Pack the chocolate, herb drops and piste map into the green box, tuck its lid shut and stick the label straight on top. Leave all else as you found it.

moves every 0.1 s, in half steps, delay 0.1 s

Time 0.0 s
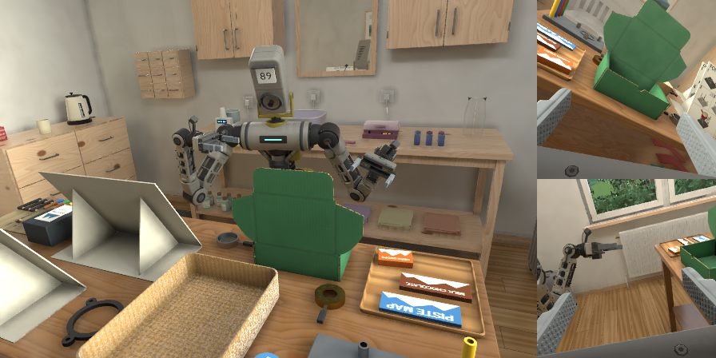C521 R460582571591507459459499409110e409647615 L576606529448507415419464547110e591657621

hold
R490484497504508504500 L492500480507494495500
R475462492513518511500 L479498452515488487500
R468454488517524515500 L471496436520484483500
R468458488519526516500 L471496432522480482500
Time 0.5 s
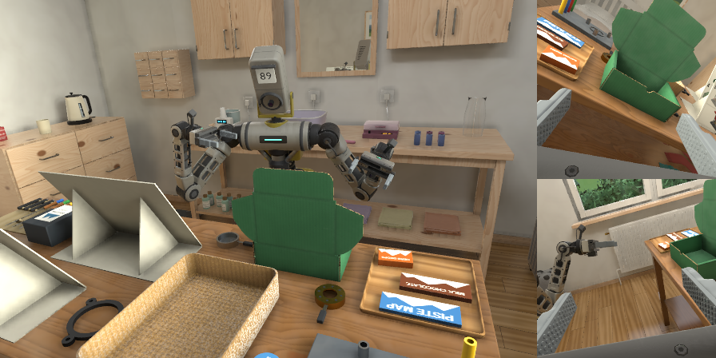C521 R456576569585517450449503414110e399636611 L572606521455519413413467537110e600651614

R471468490517526515500 L472496435522480482500
R475482492517526515500 L472496439522480482500
R475494492518526513500 L476496450522480482500
R477504493518526513500 L479494461522480482500e533414416
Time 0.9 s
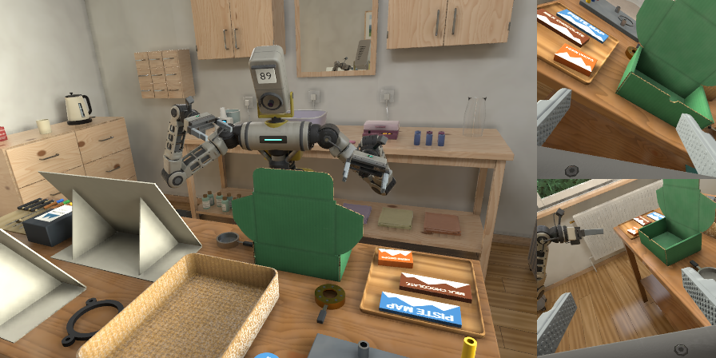C521 R450571567571534438432507427110e388620611 L566605507472539412405474518110e612636595

R480510495519526516500 L482494473522480482500
R482514496519526516500 L487494487521480481500
R481516497517526515500 L493496501522480482500
R481518497517526515500 L494496513521480484500
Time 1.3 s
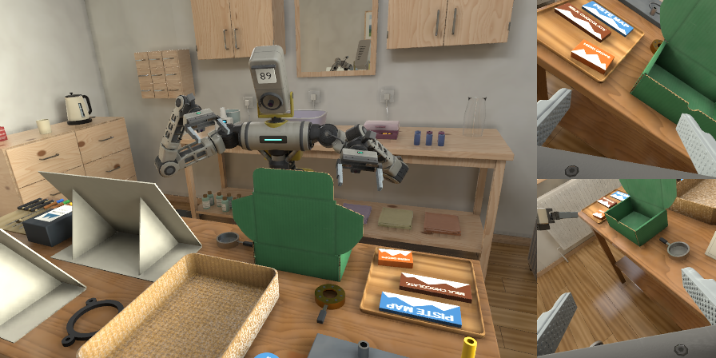C521 R445574566552551431418507443110e382609614 L563604504492556418401486500110e615618579

R481520497519526516500e481448515 L495496520521480484500
R481520497519526516500e480442521 L495494524522482482500e469464442
R480520499517526515500e489446517 L496494518516488486500e479466461
R482520500517524515500e494450508 L498496508507494495500e490484484
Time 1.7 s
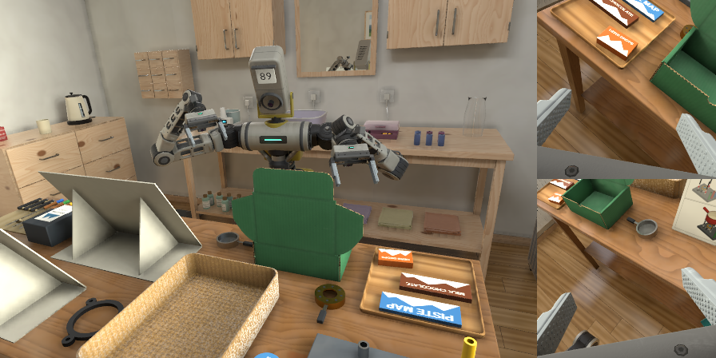C521 R441579565531565431408503462110e379597617 L562603508511567427401500485110e609611568

R487514500513518511500e498462504
R494504499506508505500
hold
R500500500500500500500
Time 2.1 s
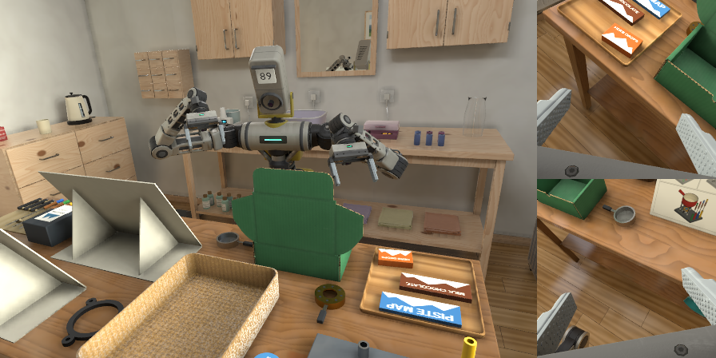C521 R439580565522571433405500469110e379592617 L562603509511568428401500485110e609611567

hold
B500500503
B500500509
B500500518
B500500528
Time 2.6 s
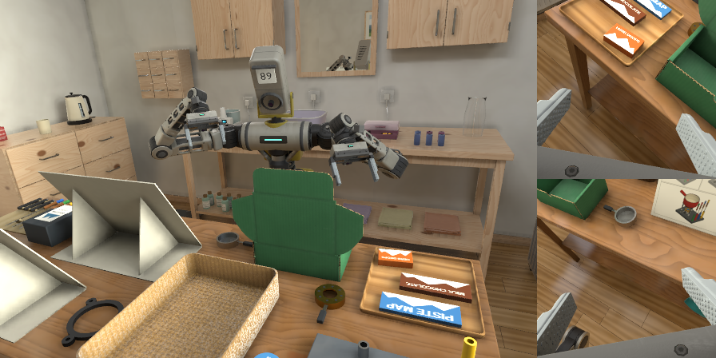C521 R441580564523571433405500468110e379592613 L564603510512568428401500483110e611611570

R503500499 L502500501 B500500537
B500500545
L502500501 B500500552
L502500501 B500500559
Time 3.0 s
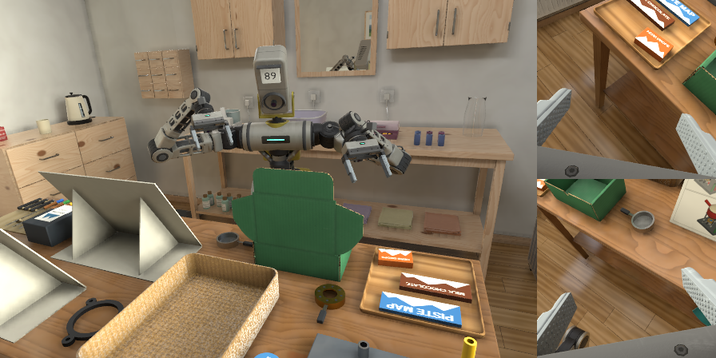C521 R451580557531571436410500457110e385592596 L580603518521568430404500471110e620611585

B500500565
B500500570
B500500574
L502500501 B500500577
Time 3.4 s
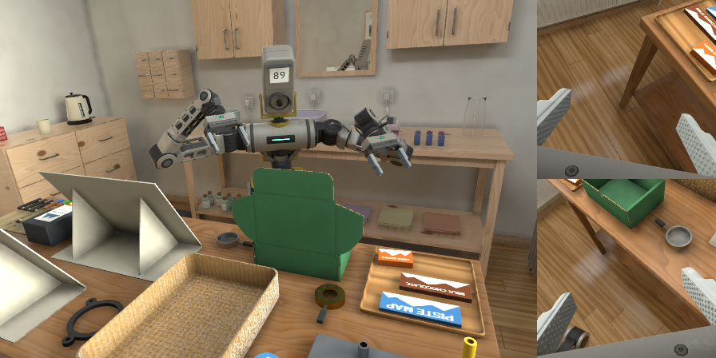C521 R470580547543571444421500439110e397592572 L604603536535568436412500452110e629611611

B500500579
B500500580
B500500580
B500500578
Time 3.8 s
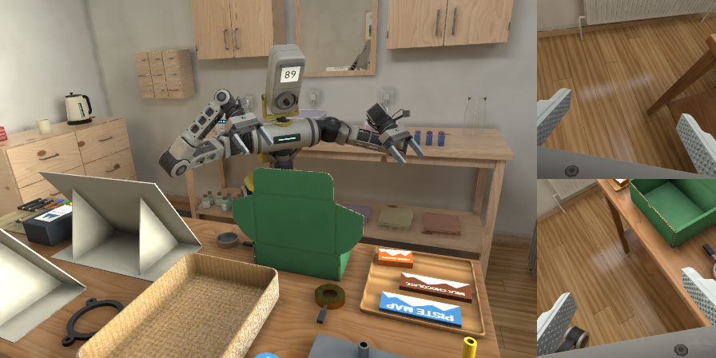C521 R494580542555571456438500422110e418592548 L627603564549568446426500432110e633611643

B500500576
R500500500 B500500572
B500500568
B500500562
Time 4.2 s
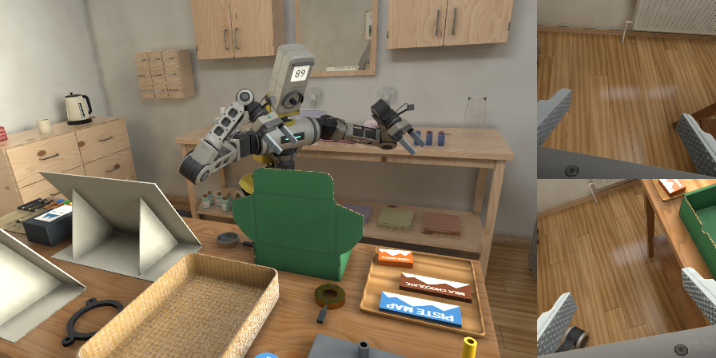C521 R517580542564571470458500409110e441592530 L642603593560568459444500417110e630611671

B500500556
L498500499 B500500549
L499500497 B500500541
B500500533
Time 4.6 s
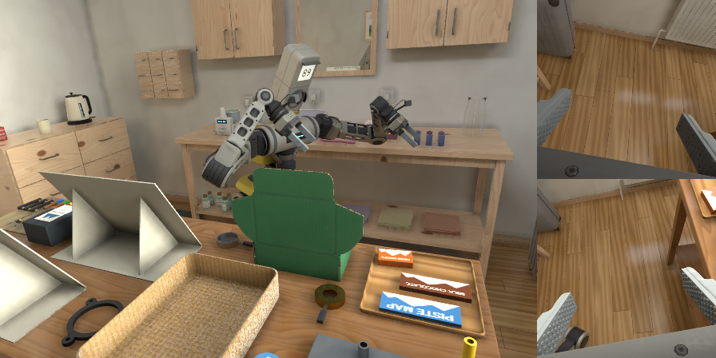C521 R534580545568571481473500404110e459592522 L648603617566568469458500409110e624611690

R498500499 B500500524
B500500515
R498500499 L499500497 B501500506
B508500501
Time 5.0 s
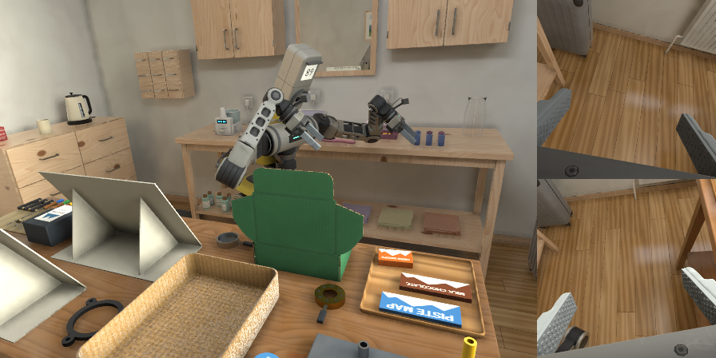C521 R540580547569571486480500402110e465592519 L649602626568568474464500407110e621611695

B521500499
B535500500
B547500501
B555500501
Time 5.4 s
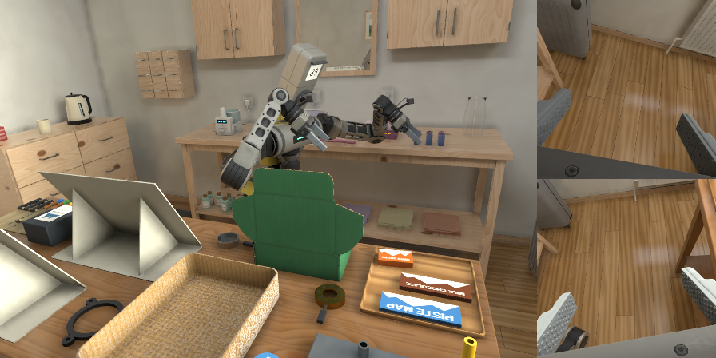C521 R547580539569571485479500402110e475592510 L657602618568568474464500407110e632611685

B558500500
B556500500
B551500501
B542500501
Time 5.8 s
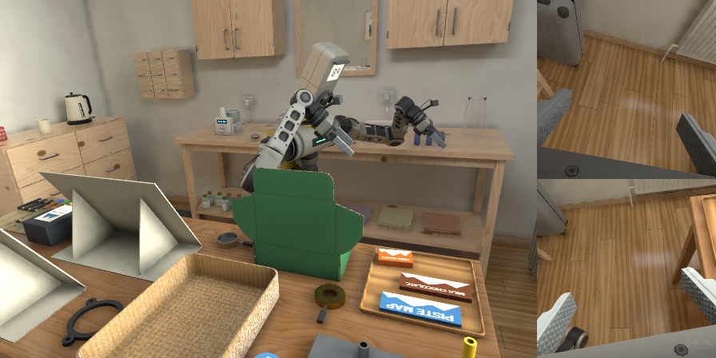C521 R566580522569571486480500402110e493592493 L675603601568568474465500407110e649611668

B529500500
B514500500
B503500498
B500500491
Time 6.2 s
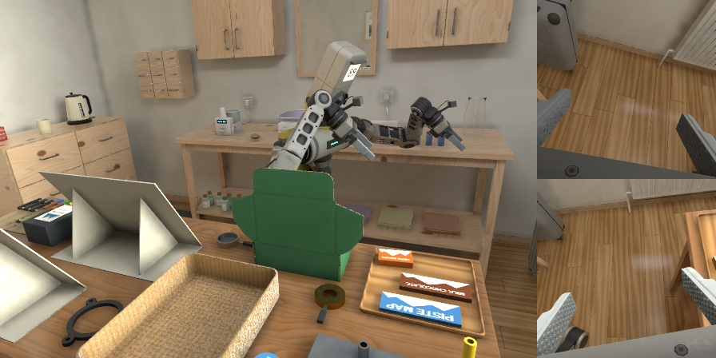C521 R574580514569571486480500402110e499592487 L684603593568568474465500406110e655611662

B503500482
B506500473
B508500465
R498500499 L499500497 B509500457
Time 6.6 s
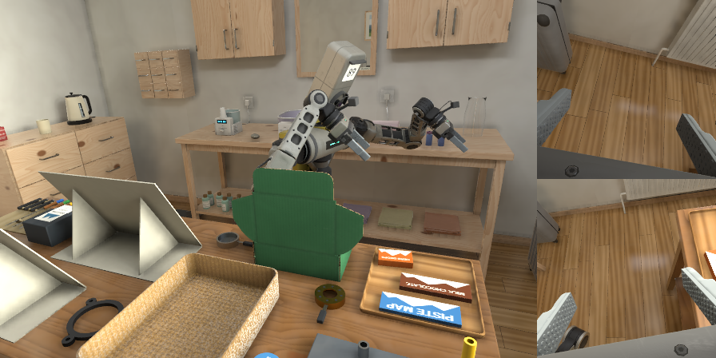C521 R569580511568571481473500404110e491592489 L683603583567568470459500409110e661611652

R498500499 B511499450
B512499444
B513499438
B514500432
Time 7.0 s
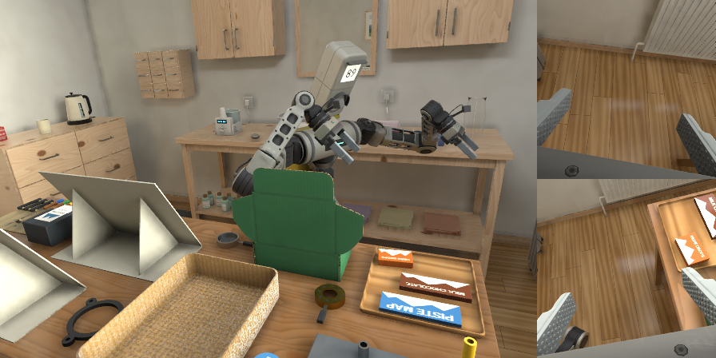C521 R555580504564571471458500409110e474592495 L680603556561568459445500417110e669611626

R498500499 B515499427
B516499424
L498500499 B516499422
B516499420
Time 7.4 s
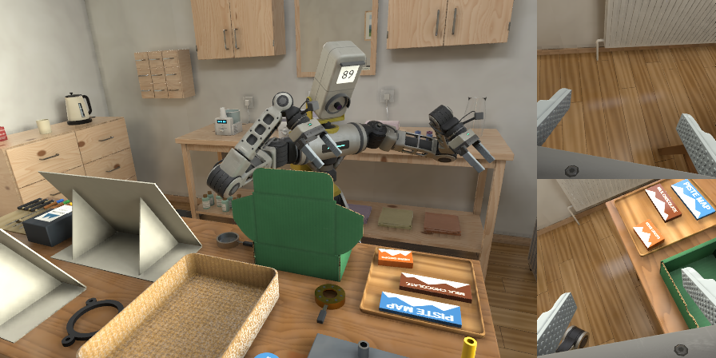C521 R535580498556571457439500421110e454593508 L669603520550568447427500431110e674611590

B516499420
B516499420
B516499422
B516499424
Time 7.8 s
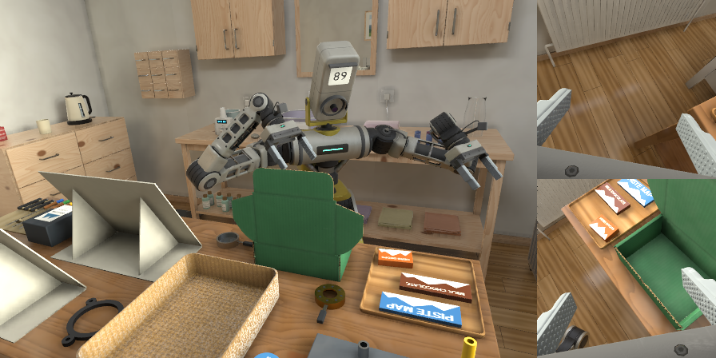C521 R513580497544571444421500438110e436593527 L647603486535568436413500451110e670611552

B515499428
B514499432
B513499437
B512499443
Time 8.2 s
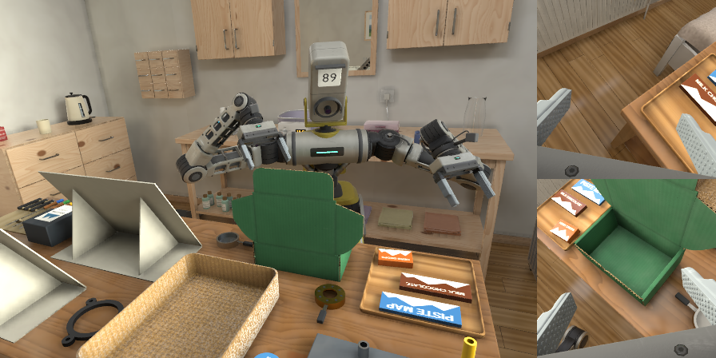C521 R493580500530571436410500457110e425593546 L622603460521568430404500472110e659611521

B510499450
B509500457
R502500501 L502498501 B507500464
R503500499 B505500473
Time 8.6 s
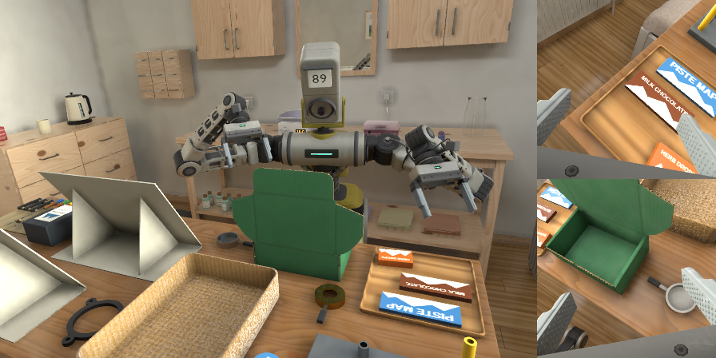C521 R480580505521571432404500471110e420592559 L602603446510568428401500486110e648611503

L502500501 B504500482
B502500490
R501500498 L502500501
hold
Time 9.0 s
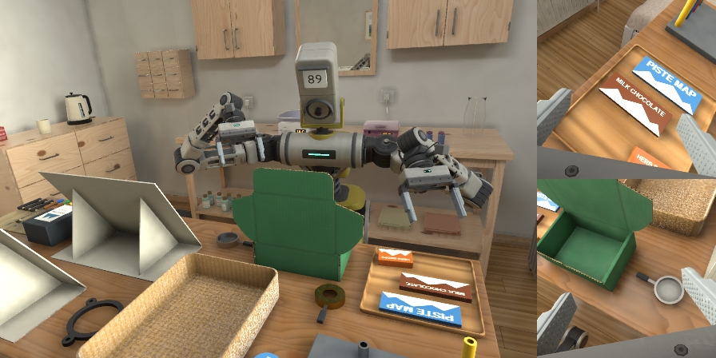C521 R476580507517571432403500476110e419592562 L595603443506568427400500491110e645611498

hold
hold
hold
L497500492504486502465e484490483
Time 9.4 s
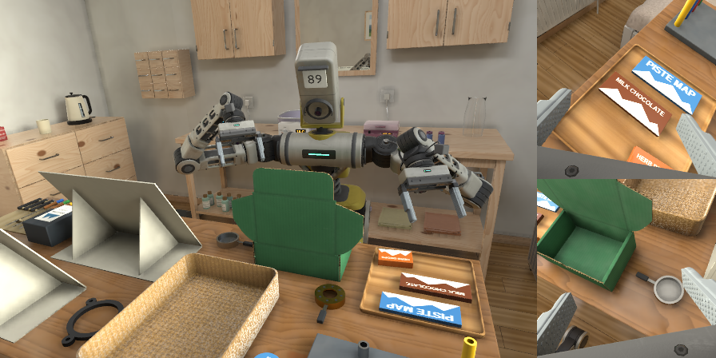C521 R476580507517571432403500475110e419592562 L595602443506568427400500491110e645611498

L493502483508470506500e475468470
L491502478508466506500e483444471
L492500480508466506500e489430477
L494500481510466507500e486428479
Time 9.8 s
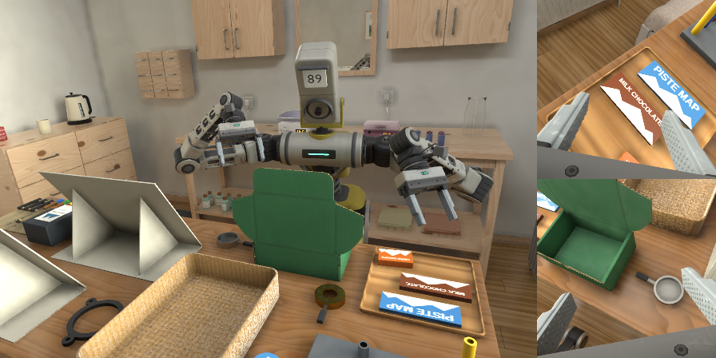C521 R476580507517571432403500475110e419592562 L593603439520573435406497467075e642600492

L494502481510466507500e485434481
Re499502497 L494502481508466506500e478440482
L493502483508466506500e471444483
L491502482508466506500e470448485
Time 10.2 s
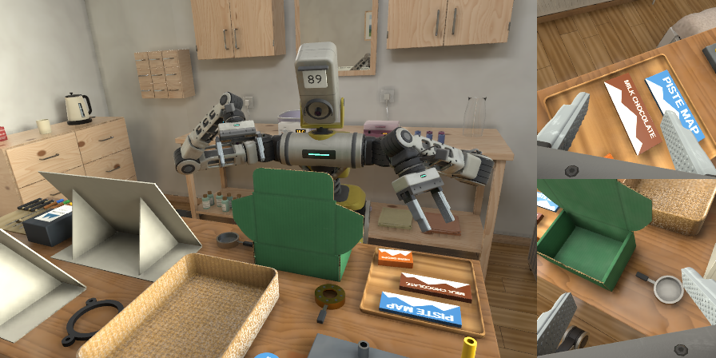C521 R476580507517571432403500476110e419593562 L592603435533578447418496443075e637586488

L491502482508466506500e465456485
L490500484510466507500e460464482
L490500484510466507500e459468484
L490502484508466506500e458468486
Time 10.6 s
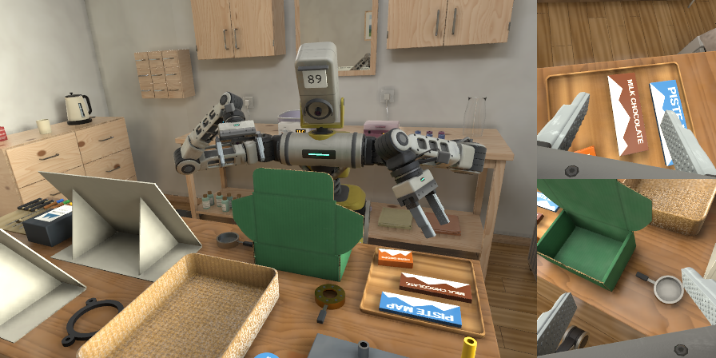C521 R476580507517571431403500475110e419592562 L590603431541583463436497423075e628578485

L489502481508466506500e458468490
L488500483508466506500e453474487
L489500486508468506500e454480488
L494500490505482503500e471486495
